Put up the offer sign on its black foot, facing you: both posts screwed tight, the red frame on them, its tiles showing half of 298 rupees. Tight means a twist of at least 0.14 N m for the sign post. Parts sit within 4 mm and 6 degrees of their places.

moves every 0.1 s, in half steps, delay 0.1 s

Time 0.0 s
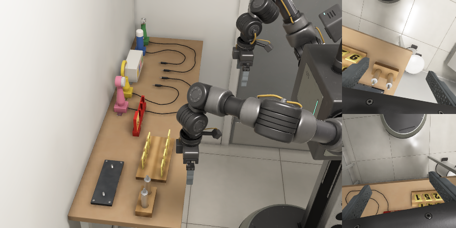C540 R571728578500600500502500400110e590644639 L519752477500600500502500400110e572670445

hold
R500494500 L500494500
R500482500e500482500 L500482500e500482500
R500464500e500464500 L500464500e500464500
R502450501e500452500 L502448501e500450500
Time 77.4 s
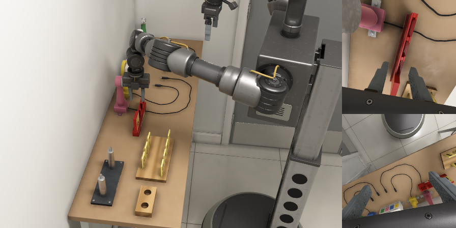C540 R544708626500600500469500405110e582624678 L467779602500600500600500492040e497689552

L510526501500504500500
L513544500500504500500
L509556499
L504564499500502500500
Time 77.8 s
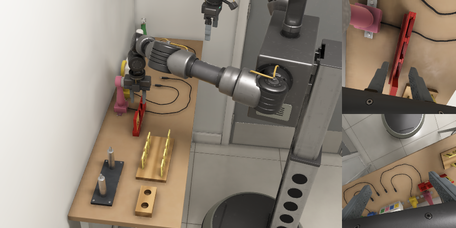C540 R544708626500600500469500405110e582624678 L468785602500600500600500490040e497694552

L502564501
L499556502
L500546500
L500528500
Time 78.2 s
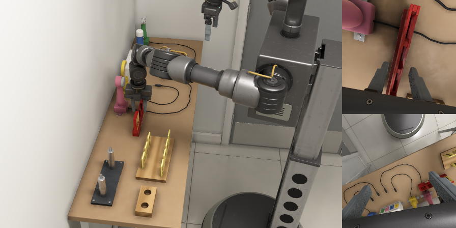C540 R544708627500600500469500405110e582624678 L468796602500600500599500490040e498702554

L500512500
hold
hold
L501500498500500500461
hold
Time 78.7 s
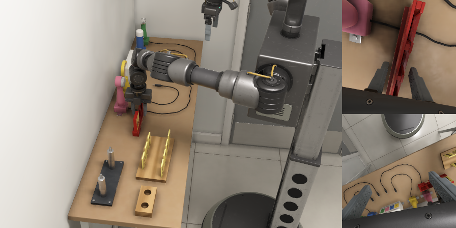C540 R544708626500600500469500405110e582624678 L468799602500600500599500490040e498703554

L500500500
hold
hold
hold
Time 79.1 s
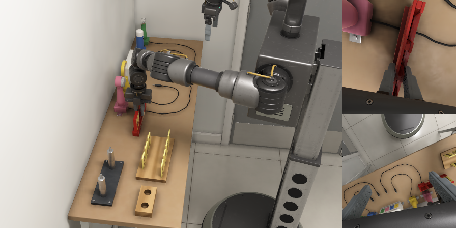C540 R544708626500600500469500405110e582624678 L468799602500600500599500490014e498704554

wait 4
L501480498
L500460494
L494438471
L494430446
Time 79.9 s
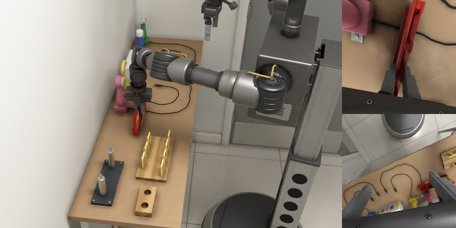C540 R543708627500600500469500405110e582624678 L468795602500600500599500490014e496698551

L489428421
L486434410
L484440403
L485442401
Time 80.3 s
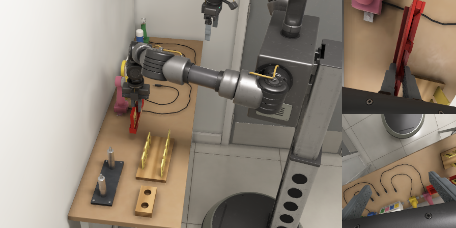C540 R544708626500600500469500405110e582624678 L466781586500600501599500490014e490687532

L485444399
L485444399
L486448397
L486448397
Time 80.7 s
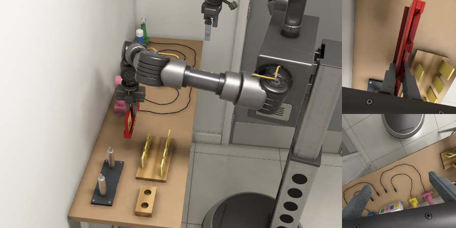C540 R544708627500600500469500405110e582624678 L463771566500600500599500490014e488679512

L484450397
L483450399
L483454399
L484456397
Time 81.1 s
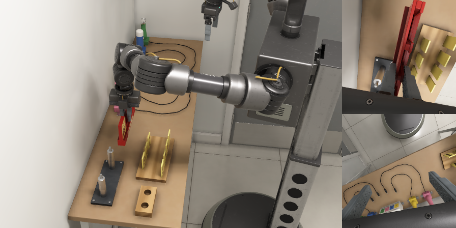C540 R543708626500600500469500405110e582624678 L459761546500600501599500489014e491673494

L485460395e528464425
L486466397500502500500e531458434
L489482413
L492500432
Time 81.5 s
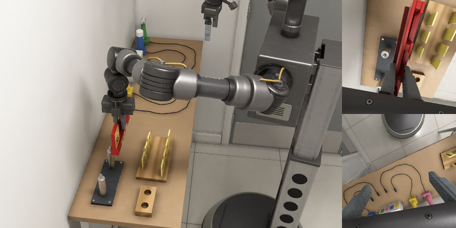C540 R543708626500600500469500405110e582624678 L456754525500600501599500489014e496667480

L495520463
L496532486
L498530499
L499518502
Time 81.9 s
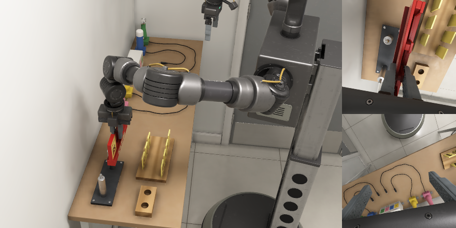C540 R543708626500600500469500405110e582624678 L455758519500600501599500489014e496670477

L502506501
hold
hold
hold
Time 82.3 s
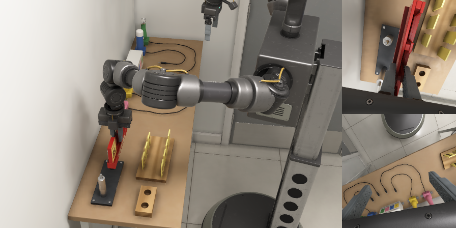C540 R544708626500600500469500405110e582624678 L455760519500600501599500489014e496670477

hold
L486504490
L471510478
L459516469498498499500
